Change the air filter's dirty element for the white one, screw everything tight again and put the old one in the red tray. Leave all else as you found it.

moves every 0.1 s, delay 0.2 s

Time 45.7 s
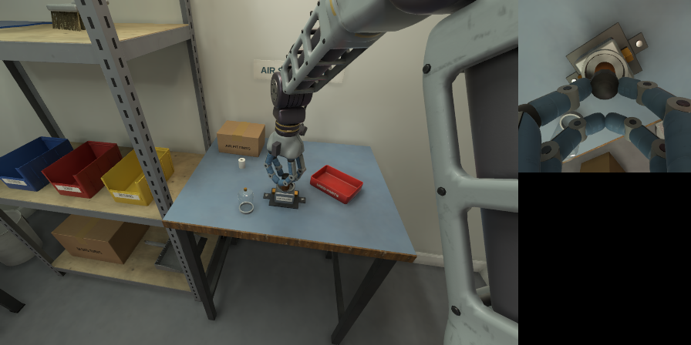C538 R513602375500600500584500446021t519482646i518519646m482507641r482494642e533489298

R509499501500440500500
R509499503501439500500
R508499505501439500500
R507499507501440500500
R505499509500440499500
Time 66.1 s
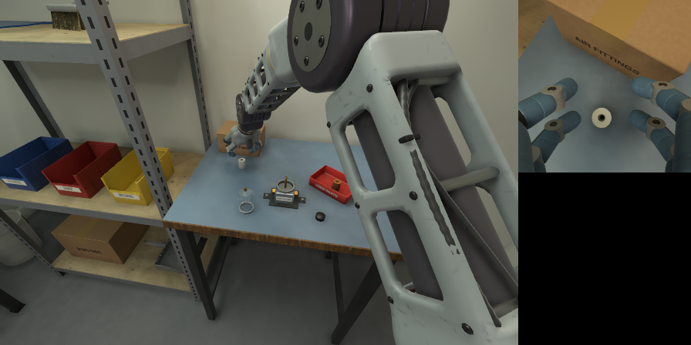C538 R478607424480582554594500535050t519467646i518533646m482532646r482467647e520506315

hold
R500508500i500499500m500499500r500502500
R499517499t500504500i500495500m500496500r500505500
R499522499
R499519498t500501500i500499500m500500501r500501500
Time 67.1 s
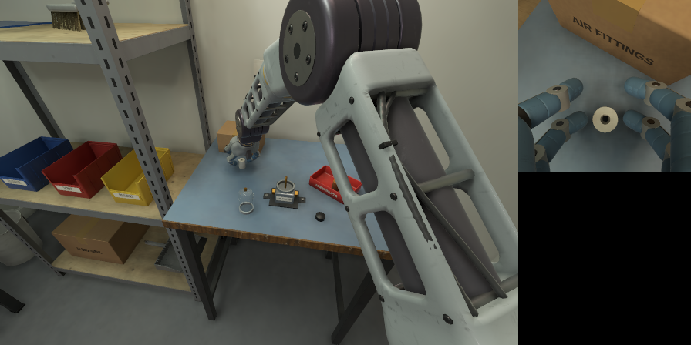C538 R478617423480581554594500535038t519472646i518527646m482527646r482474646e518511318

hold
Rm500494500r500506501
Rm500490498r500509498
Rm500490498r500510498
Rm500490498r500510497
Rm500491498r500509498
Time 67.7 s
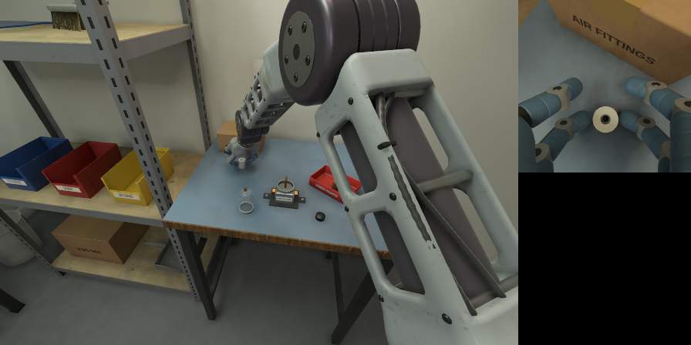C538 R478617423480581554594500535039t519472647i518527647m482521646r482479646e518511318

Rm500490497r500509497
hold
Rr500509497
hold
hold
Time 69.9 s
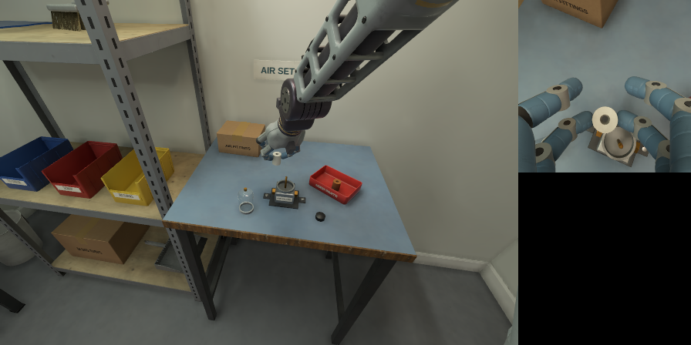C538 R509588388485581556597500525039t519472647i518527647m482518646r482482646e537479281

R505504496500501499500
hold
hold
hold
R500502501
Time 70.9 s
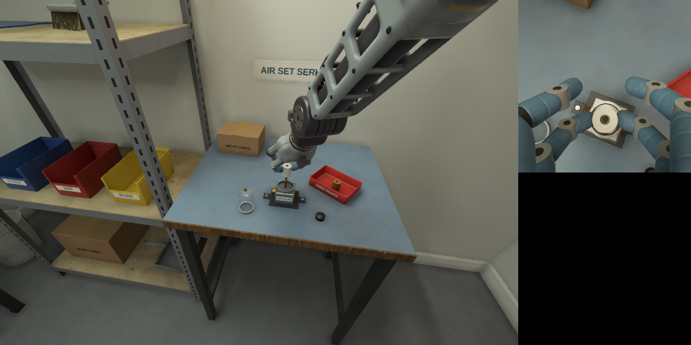C538 R515594382487581557598500522039t519472647i518527647m482518646r482482646e538478280

R500516500
R500517500
R500517500
R500515499
R499512500
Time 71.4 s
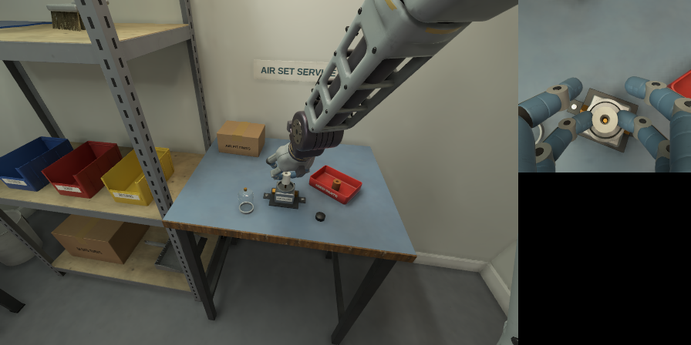C538 R515601382487582556598500522039t519472647i518527647m482518646r482482646e537480284

R499508500
R500504500
R500502500
hold
hold
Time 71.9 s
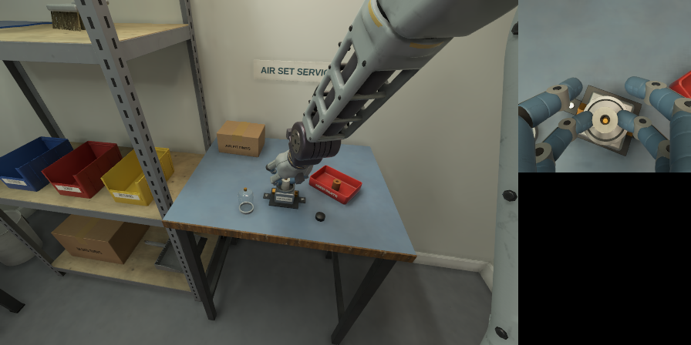C538 R515605382487581557598500522039t519472647i518527647m482518646r482482646e536482288

Rm500495498r500505498
Rm500499500r500501500
Rm500501500r500499500
Rt500499500i500501500
Rt500498500i500502500m500501500r500499500
Rt500497500i500503500m500501500r500499500
Rt500495500i500505500m500504500r500496500
Rt500494500i500506500m500510500r500489500
Rt500497500i500503500m500511500r500489501
Rr500491501
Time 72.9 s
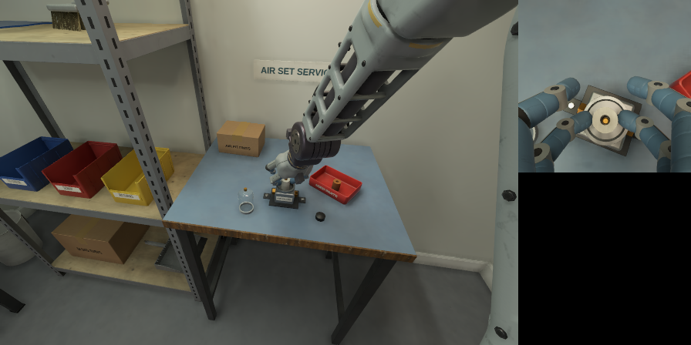C538 R515606382487581556598500522045t519469647i518530647m482521646r482479646e536482288

Rt500502500m500505501
Rm500502500
R500495500500499500500
R501483500500498498500m500501500r500499500
R504473499499494495500
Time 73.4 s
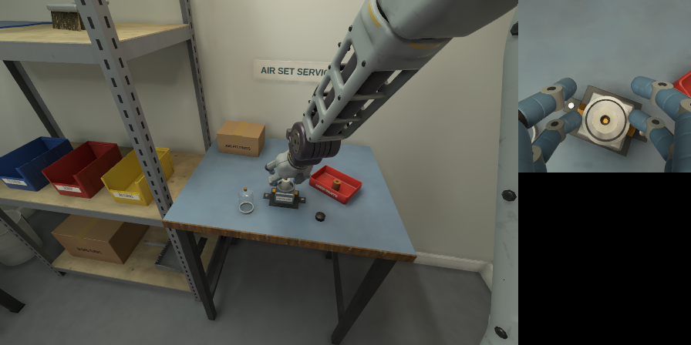C538 R515606382487581557598500522051t519466647i518533647m482532647r482468647e536482288

R512471492496483487500
R521476484493471479500
R529484478491464475500
R532492477490463476500
R532496477489462478500
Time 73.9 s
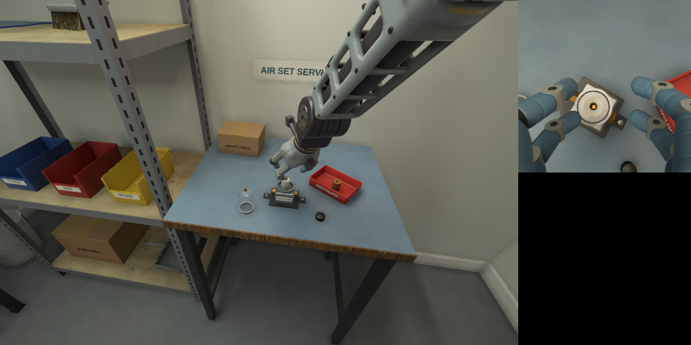C538 R519595379489586550589486543050t519467647i518533647m482533647r482467647e540478279

R531497477489462480500
R530500478488461482500
R528505480488460485500
R525514483487458488500
R520522487487457490500
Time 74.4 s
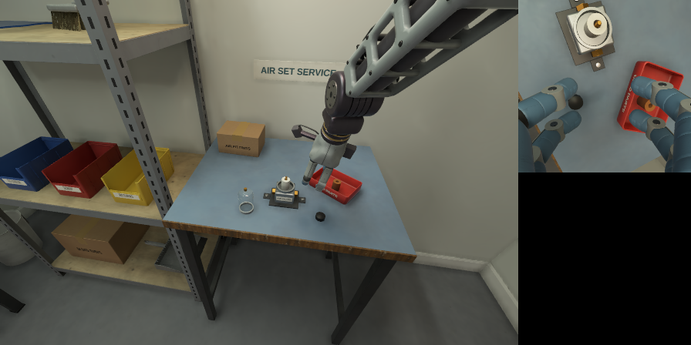C538 R534592368496595532541473587050t519467647i518533647m482533647r482467647e544476274

R512531495487455492500
R505536501488456494500
R501537504490465497500
R499531503493477499500
R499518502497488499500
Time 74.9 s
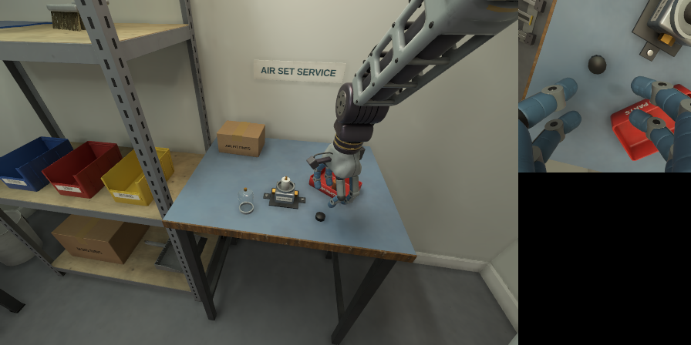C538 R544604361500600506459494591050t519467647i518533647m482533647r482467647e546481286

R499506501
hold
hold
R500501500i500499500m500499500r500501500
R500508500t500504500i500496500m500496500r500504500
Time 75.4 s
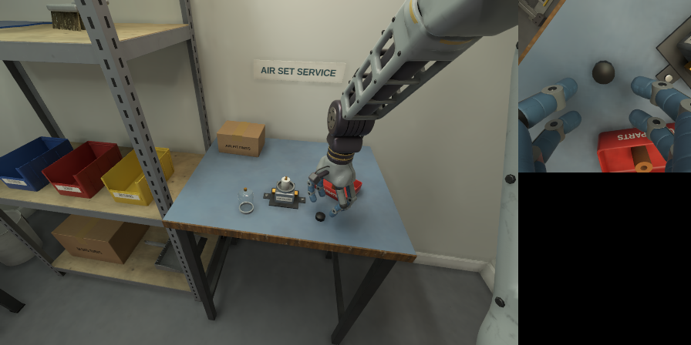C538 R544613362501600500440500580050t519467647i518533647m482533647r482467647e546485294

R500516499t500505500i500494500m500495500r500505500
R501520499t500503499i500496499m500497499r500503499
R501519499500500501500t500508498i500487497m500488497r500512497
R500515499t500501500i500498500m500498500r500502500
R500510499t500506499i500491498m500491498r500509498
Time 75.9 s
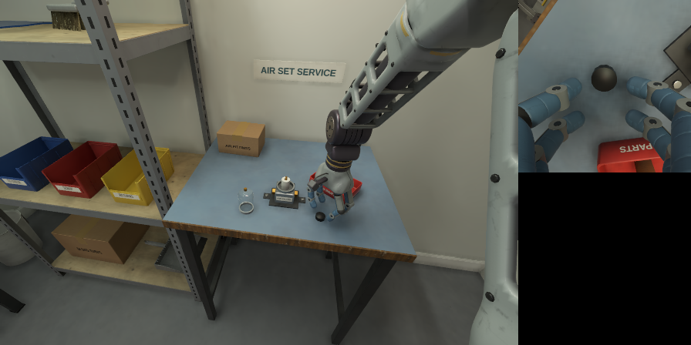C538 R544619362501600500440500580041t519471646i518528647m482529646r482472646e546487297

R500504500t500498501i500505501m500504501r500496501
Rr500496501
hold
R500500500
hold
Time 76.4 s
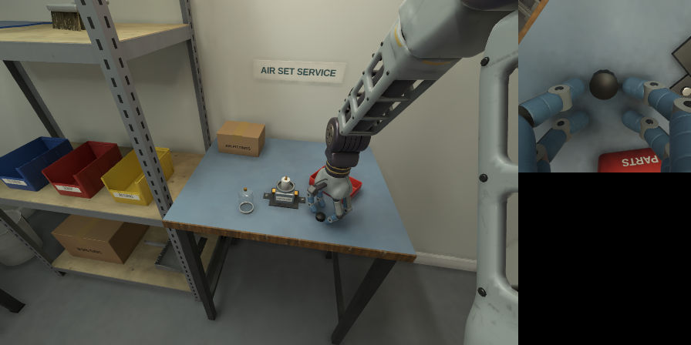C538 R544622362500600500440500580035t519474646i518525646m482525646r482475646e546489300

Rt500503500i500497500m500497500r500503500
Rt500507500i500493500m500494500r500507500
Rt500510500i500490500m500491500r500510500
Rt500511500i500489500m500489500r500512500
Rt500505500i500490500m500490500r500507500
Rt500499500i500501500m500496501r500505500
Rm500496500r500504500
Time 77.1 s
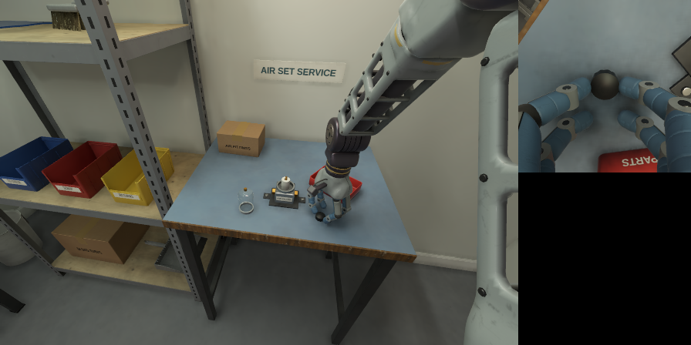C538 R544622362500600500440500580023t519481647i518520647m482519646r482481647e546489300

Rt500508497i500491497m500496498r500506498
Rt500514496i500483495m500489495r500512495
Rt500516494i500477491m500485492r500516492
R500498500m500488494r500512494
R500493500m500492496
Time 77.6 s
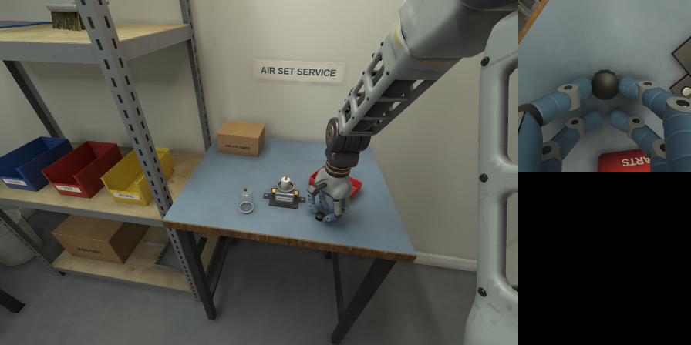C538 R544622362500600500440500580022t519482647i518520647m482512645r482489646e546489300

R499483501500491500500
R497472503500475500500
R494463504500458499500
R492458505500447499500
R487458507500442500500
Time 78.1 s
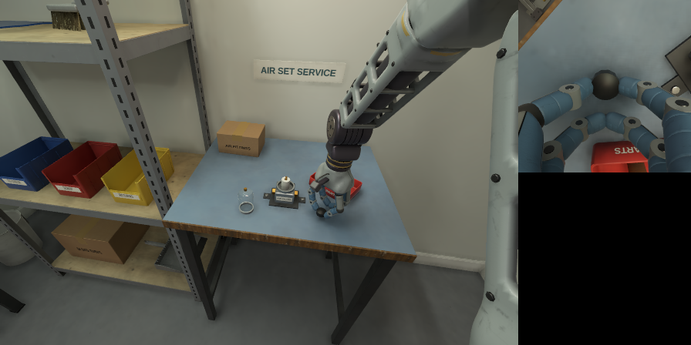C538 R543616362500600500429500571020t519483647i518519647m482506643r482495643e546486296

R481461511500441500500
R474469514500441500500
R468479518500441500500
R464489520500441500500
R462495520500440500500
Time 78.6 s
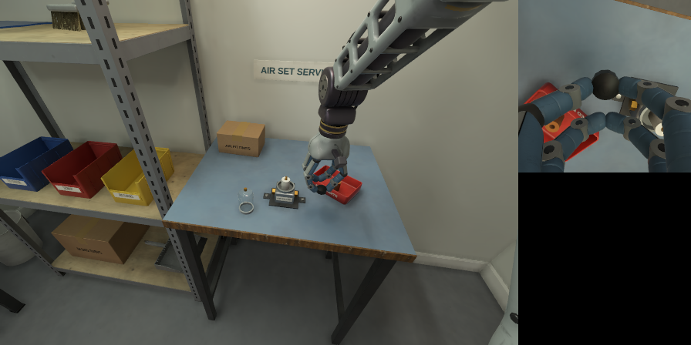C538 R536596366500600500402500481020t519483647i518519647m482506643r482495643e543482288

R463499519501440500500
R464501518501441500500
R470507515501448500500
R479515511500461500500
R488517506500477500500
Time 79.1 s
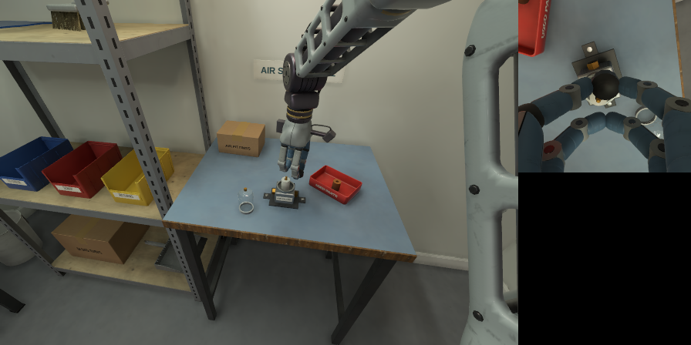C538 R519593375500600500457500410020t519483647i518519647m482506643r482495643e535486295

R495510502500490500500
hold
hold
R500500500
hold
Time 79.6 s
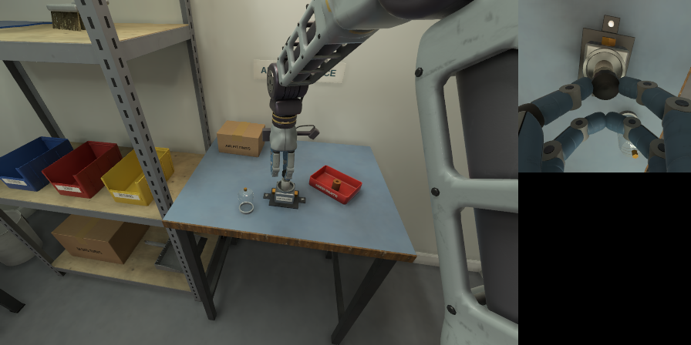C538 R511598379500600500504500400020t519483647i518519647m482506643r482495643e532490299

R500501501
R500502501
R500504501
R500505501
R500506500
R500506500
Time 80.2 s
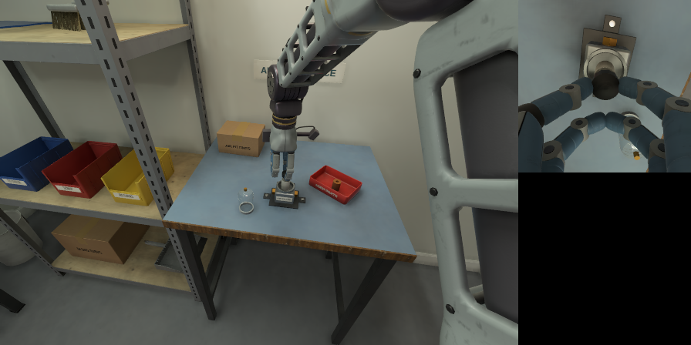C538 R511600379500600500504500400020t519483647i518519647m482506643r482495643e532490300

R500506500
R500507500
R500505500
R500500500
hold
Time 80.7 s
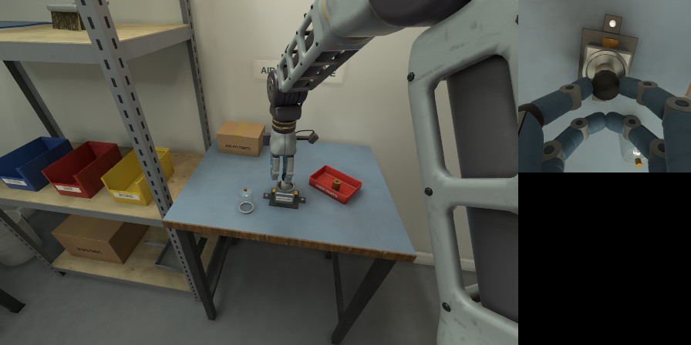C538 R511602379500600500504500400020t519483647i518519647m482506643r482495643e532491301

hold
hold
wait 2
R500500502500509501500
R500500503500519501500
R500501505500532500500
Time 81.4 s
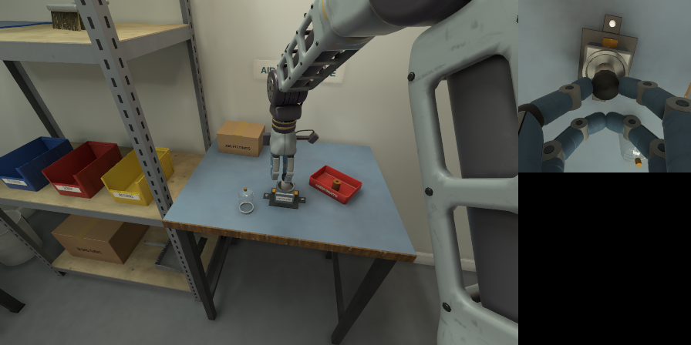C538 R511602379500600500503500400020t519483647i518519647m482506643r482495643e532491301

R501501506500541500500
R503501507500551500500
R505500507500556500500
R506500507500559500500
R508501505500560501500
